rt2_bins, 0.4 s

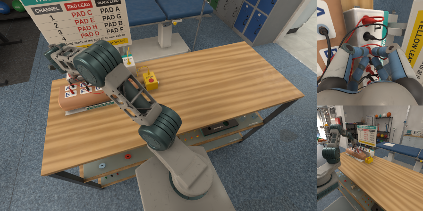R 737 349 960, 62 3 -79, 55 -72 41, 17, tips 0 -17 156, 18 0 156, 0 19 156, -17 0 156. Base. Head -18 56. Camera 8 141 1527, 53 -17 -83, -31 -95 0

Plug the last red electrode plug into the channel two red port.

0 129 127 126 124 122 126 236 128 129 128 126 128 127 128 126 127 131 128 128 128 128 128 128 128
